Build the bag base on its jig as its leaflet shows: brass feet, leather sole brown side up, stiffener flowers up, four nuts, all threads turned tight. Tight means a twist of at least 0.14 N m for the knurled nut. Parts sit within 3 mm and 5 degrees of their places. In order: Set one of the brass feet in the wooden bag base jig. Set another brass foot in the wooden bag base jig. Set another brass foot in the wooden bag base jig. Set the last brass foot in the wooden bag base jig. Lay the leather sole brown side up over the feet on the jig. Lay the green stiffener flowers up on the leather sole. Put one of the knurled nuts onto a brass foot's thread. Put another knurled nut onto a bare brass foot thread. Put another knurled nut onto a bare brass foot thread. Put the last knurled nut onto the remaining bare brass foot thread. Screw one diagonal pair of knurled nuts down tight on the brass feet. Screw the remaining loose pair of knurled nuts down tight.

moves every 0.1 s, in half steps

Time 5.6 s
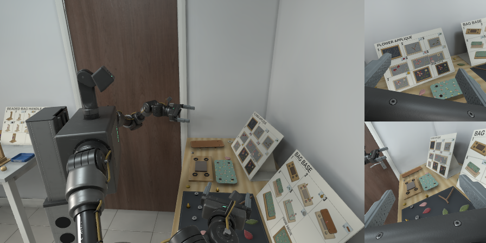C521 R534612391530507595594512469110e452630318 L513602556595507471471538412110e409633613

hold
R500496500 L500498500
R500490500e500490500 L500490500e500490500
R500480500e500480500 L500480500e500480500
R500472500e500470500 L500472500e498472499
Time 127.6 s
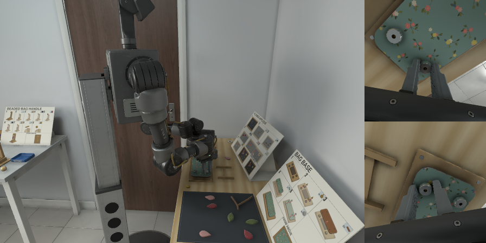C521 R531671506500600500415500447027e482619449 L518671550500600500415500447019e447619560

R500500500
hold
hold
R500500500500502500500 L500500500499502502500
R500500500500536500500 L500500500500536500500
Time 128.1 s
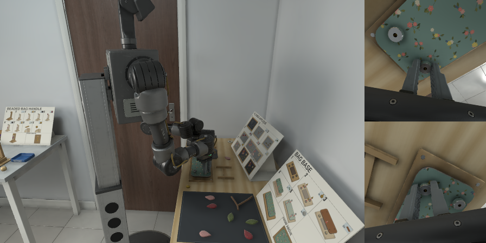C521 R531671506500600500417500444019e482619449 L518671550500600500418500443019e448619560

R500500500500584500500 L500500500500584500500
R500500500500618500500 L500500500500618500500
R500500500500628500500 L500500500500628500500
R500500500500628500500 L500500500500630500500
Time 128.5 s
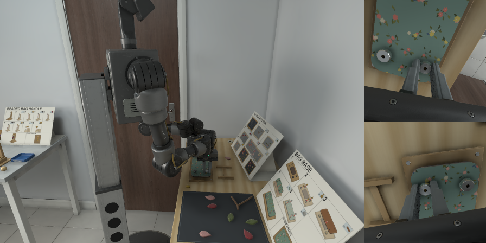C521 R530671506500600500400500510019e482620447 L518671550500600500400500509019e444620558

R500500500500630500500 L500500500500630500500
R502500501500628500500 L500500500500628500500
R502500501500630500500 L500500500500630500500
R502500501500628500500 L500500500500630500500
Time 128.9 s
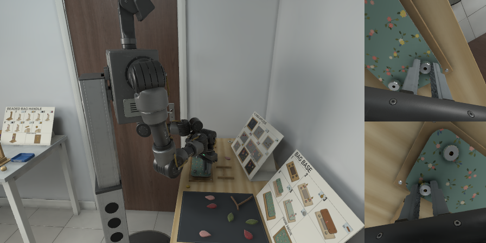C521 R530671506499600500446500584019e483620445 L518671550500600500446500584019e441621554

R501500498500628500500 L500500500500628500500
R501500498500630497500 L500500500500628500500
R500500500498630499500 L500500500500628500500
R500500500500628500500 L502500501500628500500
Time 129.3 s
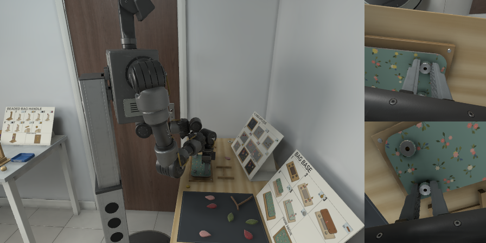C521 R531671506500600500532500595018e486620444 L518671550500600500532500595019e440621551

R500500500500628500500 L502500501500630500500
R500500500500628500500 L500500500500630500500
R500500500500628500500 L500500500501628498500
R500500500500630500500 L500500500500628500500
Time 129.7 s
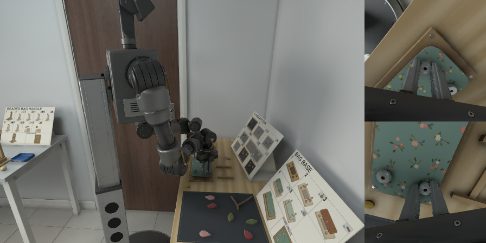C521 R530671506500600500594500534018e489619445 L518671550500600500594500534019e441621547

R500500500498630499500 L500500500500628500500
R500500500498630499500 L501500498500630500500
R500500500500626500500 L501500498500628500500
R503500500500592500500 L500500500500594500500
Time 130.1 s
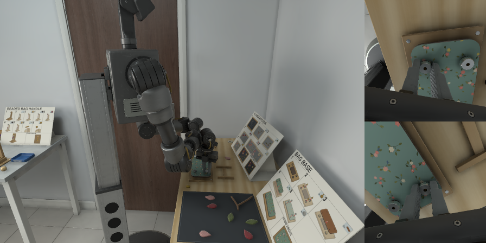C521 R530671506500600500586500448018e494617448 L518671550500600500586500448019e444620544

R503500500500546500500 L500500500500546500500
hold
hold
R501500498498498499510 L500500500500498500510
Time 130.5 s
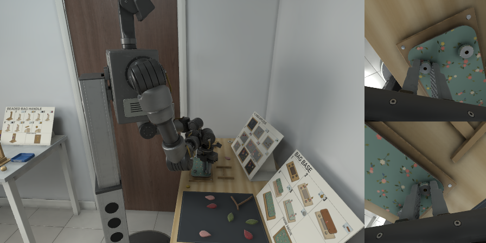C521 R530671506500600500573500432018e495617449 L518671550500600501573500432019e445620543

R501500498498498499509 L501500498500500500508
hold
R500500500 L500500500
R499500502500498500500 L500500500498498499500
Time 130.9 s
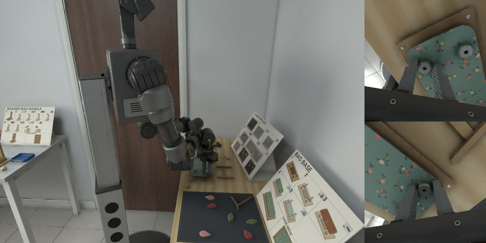C521 R531671506500600500574500432027e495617449 L518671550500600501573501432027e445620543

R499500502500464500500 L500500500498464499500
R500500500500416500500 L500500500500416500500
R500500500502382501500 L499500502500382500500
R498500499502374501500 L498500499500372500500
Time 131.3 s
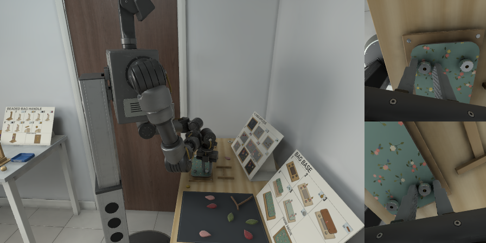C521 R531672506500600500596500473027e493618447 L518671550500600500596500473027e443620545

R500500500500370500500 L498500499500370500500
R498500499500370500500 L500500500500370500500
R500498500502370501500 L502500501500370500500
R500500500502374501500 L502500501500372500500
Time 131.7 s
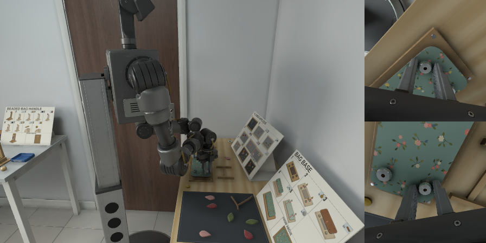C521 R531671506500600499581501559027e488619445 L518672550500600500581500559027e441621548

R502500501501372498500 L500498500500370500500
R499500502500370500500 L500498500500370500500
R498500499500372500500 L500500500500372500500
R500498500502370501500 L500500500500372500500
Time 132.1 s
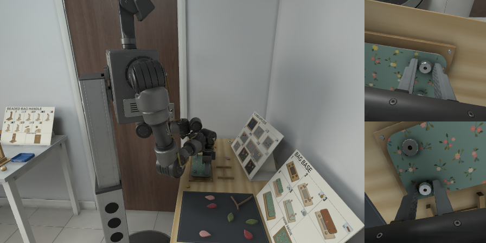C521 R531671506500600500504500600027e485620444 L518671550500600500504500600027e440621552

R500500500500370500500 L500500500500372500500
R500500500500370500500 L500500500500370500500
R500500500500370500500 L498500499500370500500
R500500500500370500500 L500500500500370500500
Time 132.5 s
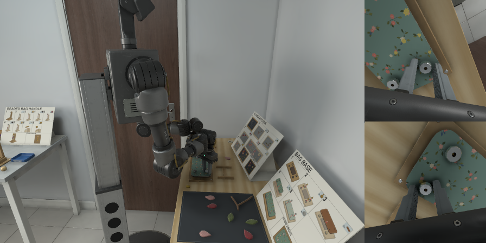C521 R531671506500600500425500566027e483620445 L518671550500600500425500566027e442621555

R500500500500370500500 L500500500500370500500
R500500500499372502500 L500500500500372500500
R500500500499374502500 L500498500500372500500
R500500500500374500473 L500498500500372500473
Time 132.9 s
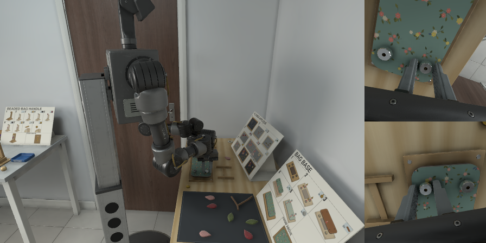C521 R531671506500600500402500482027e482619448 L518671550500600500402500482027e445620558

R500500500500406500500 L500500500500406500500
R500498500500454500500 L500500500500454500500
R500498500500488500500
R500498500500502500500 L500500500500502500500
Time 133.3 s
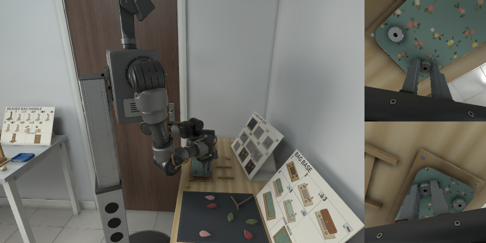C521 R531671506500600500418500443019e482619450 L518671550500600500418500443019e447619560

R500500500500536500500 L500500500500538500500
R500500500500584500500 L500500500500584500500
R500500500500618500500 L500500500500618500500
R500500500500628500500 L500500500500628500500
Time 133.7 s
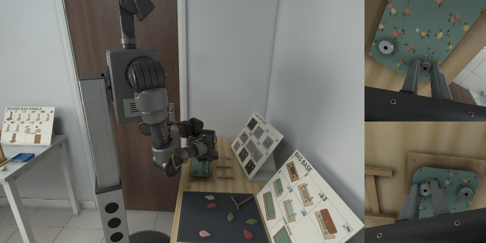C521 R531671506500600500401500487019e482619448 L518671550500600500401500487019e445620558

R500500500500630500500 L500500500500630500500
R500500500501630498500 L500500500500628500500
R500500500500628497500 L500500500500628500500
R502500501500628500500 L500500500500630500500
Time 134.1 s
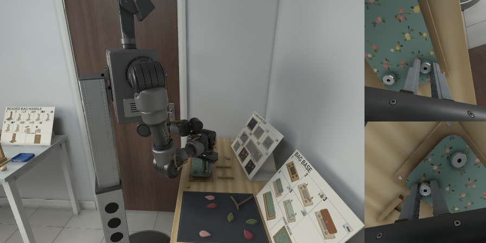C521 R530671506500600500421500562019e483620445 L518671550500600500421500561018e441621555

R502500501500628500500 L500500500500628500500
R502500501500630500500 L500500500500630500500
R502498501500630497500 L500500500500630500500
R503500500501628498500 L500500500500628500500
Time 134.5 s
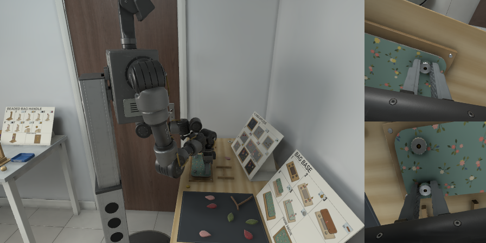C521 R530672506500600500510501599019e485620444 L518671550500600500510500599018e440621551

R503500500501628498500 L500500500500628500500
R503500500500630500500 L500500500500630500500
R501500498498630499500 L500500500500628500500
R501500498500630500500 L500500500500630500500
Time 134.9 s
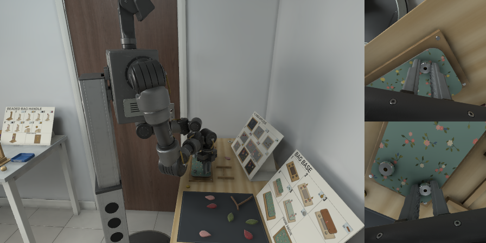C521 R530672506499600500577501564019e489619445 L518671550500600500577500564018e441621547

R501500498500630500500 L500500500500630500500
R501500498498630499500 L500500500500630500500
R501500498498628499500 L500500500500628500500
R501500498498628499500 L500500500500628500500
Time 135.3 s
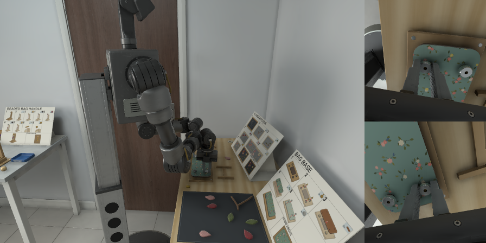C521 R530672506500600500595500469019e493618447 L518671550500600500595500468018e444620544

R501500498500594500500 L500500500501594498500e508498496
R501500498498544499500 L500500500501544498500
R501500498498510499500 L500500500500510500500
hold
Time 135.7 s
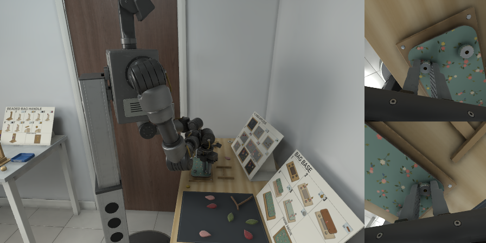C521 R530672506500600500573500432019e495617449 L518671550500600500573500432018e445620543

hold
R501500498500498500510 L500500500500500500510
R501500498500498500508 L500500500500500500509
hold
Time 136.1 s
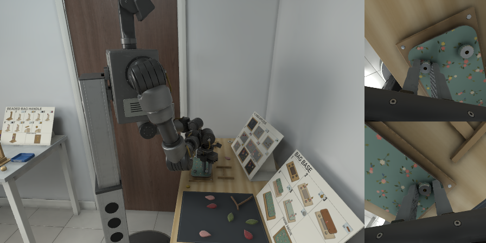C521 R531672506500600500573500432028e495617449 L518671550500600500573500432024e445620543

hold
R499500502500484500500 L500500500500484500500
R499498502500440500500 L500500500500440500500
R500498500500398500500 L500500500500398500500
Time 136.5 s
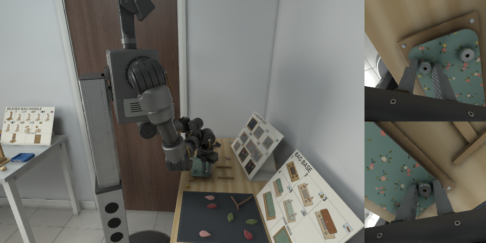C521 R531672506500600500584500445027e494617448 L518672550500600500584500445027e445620543

R500500500500376500500 L500498500500376500500
R498500499500370500500 L500498500500370500500
R500500500500370500500 L500500500500370500500
R500500500500372500500 L500500500500372500500
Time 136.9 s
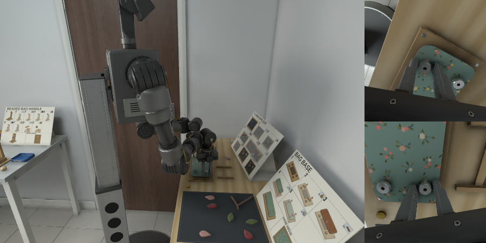C521 R531671506500600499596500530027e490619445 L518671550500600500596500529027e442621547

R500500500502372501500 L501500498500372500500
R500500500502372501500 L500500500502372501500
R500498500500370500500 L500500500500370500500
R500500500500372500500 L500500500500372500500
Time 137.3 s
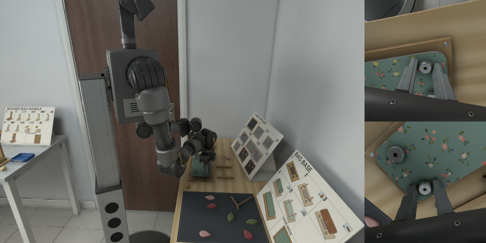C521 R531671506500600500537500593027e486619444 L518671550500600500537500593027e440621550

R500500500500372500500 L500500500500372500500
R500500500502372501500 L500498500500372500500
R500500500500372500500 L500500500500370500500
R500500500500372500500 L500500500500370500500
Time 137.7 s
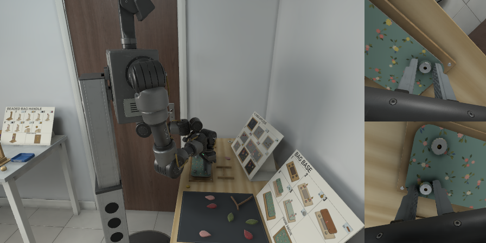C521 R531672506500600500451500587027e483620444 L518671550500600500451500587027e441621554

R500498500500370500500 L500500500500370500500
R500500500500372500500 L500500500500372500500
R500500500500370500500 L500500500500370500500
R498500499499372502500 L500498500500372500500
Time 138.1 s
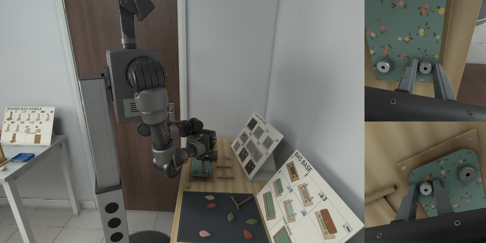C521 R531671506500600500401500516027e482620446 L518672550500600500401500516027e443620557

R498498499499370502500 L500498500500370500500
R500500500500384500473 L500500500500384500473
R502500501500430500500 L500500500500432500500
R500500500 L500500500500476500500
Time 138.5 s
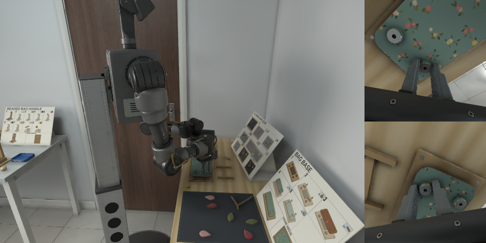C521 R531671506500600500417500444019e482619449 L518671550500600500417500444019e447619560

hold
R500500500500516500500 L500500500500516500500
R500500500500560500500 L500500500500560500500
R500500500500604500500 L500500500500604500500
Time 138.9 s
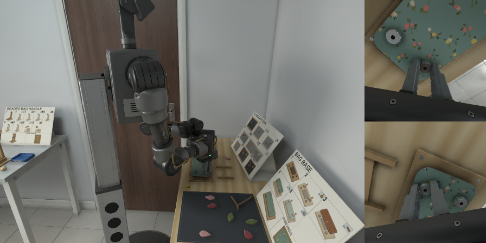C521 R531671506500600500410500456019e482619449 L518671550500600500410500457019e446620559

R500500500500626500500 L500500500502626501500
R500500500500628500500 L500500500502628501500
R500500500500628500500 L500500500500628500500
R500500500501628498500 L500500500500628500500
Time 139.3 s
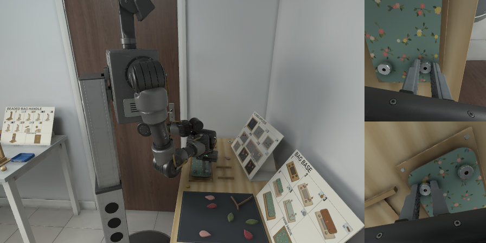C521 R531671506499600500405500532019e482620446 L518671550500600500405500532019e442621556

R500500500501628498500 L500500500500628500500
R502500501500630500500 L500500500500630500500
R502500501500630500500 L500500500500630500500
R502500501500630500500 L500500500500630500500
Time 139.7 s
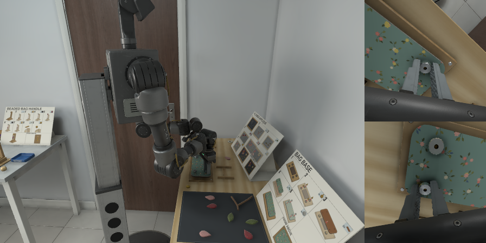C521 R531671506500600500476500597018e484620444 L518671550500600500476500597019e440621552

R500500500500630500500 L500500500500630500500
R500500500500630500500 L502500501500628500500
R500500500500628500500 L502500501500628500500
R500500500500630500500 L502500501500630500500
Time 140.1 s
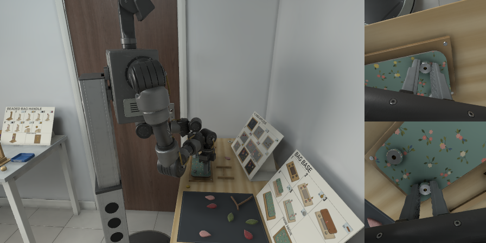C521 R531671506500600500561500579018e487619444 L518671550500600500561501580019e441621549

R500500500500630500500 L502500501501630498500
R500500500498628499500 L502500501501628498500
R500500500500628500500 L502500501501630498500
R500500500500630500500 L502500501500630500500
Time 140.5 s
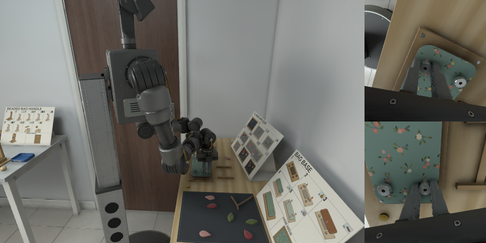C521 R530671506500600500599500513018e491618446 L518671550500600500599500513019e443620545

R502500501500630500500 L502500501500630500500e511498489
R502500501499616502500 L502500501500616500500
R502500501500570500500 L501500498500570500500
R501500498498526499500 L501500498500526500500
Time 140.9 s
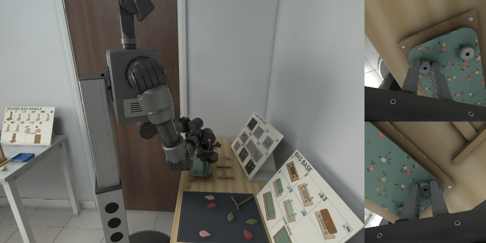C521 R530672506499600500576501435018e495617449 L518671550500600500576501436019e445620543

hold
hold
R501500498500498500510 L501500498498498499510
R501500498500498500509 L500500500498500499508
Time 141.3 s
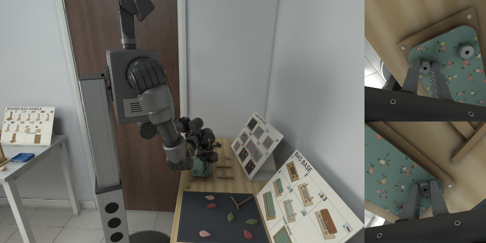C521 R530672506500600500573500432018e495617449 L518671550499600500574501432019e445620543

hold
L500500500
L500500500500498500500
R499500502500464500500 L500500500500464500500
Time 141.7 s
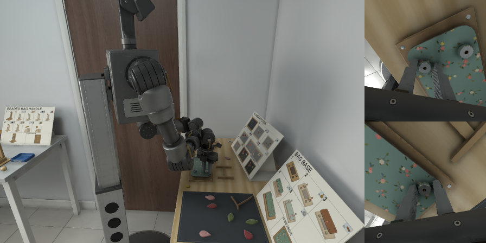C521 R531672506500600500574500432027e495617449 L518671550500600500574500432027e445620543

R499500502500416500500 L500500500500416500500
R500500500500382500500 L500500500500382500500
R500498500500372500500 L500500500500370500500
R500498500502370501500 L500500500500370500500
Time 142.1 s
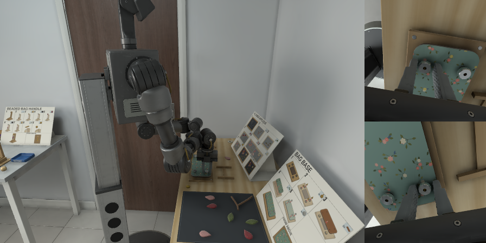C521 R531671506500600499600500496027e492618446 L518671550500600500600500496027e442621546

R500500500502372501500 L500500500502372501500
R500500500502372501500 L500500500500372500500
R500500500501370498500 L500498500500370500500
R500500500501370498500 L500498500500370500500
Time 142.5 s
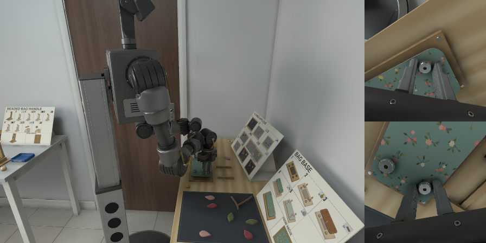C521 R531671506500600500565500576027e488619444 L518671550500600500565500576027e440621549

R500500500500372500500 L500498500500372500500
R500500500499370502500 L500500500500370500500
R500498500500372500500 L500500500500372500500
R500500500502370501500 L500500500500370500500
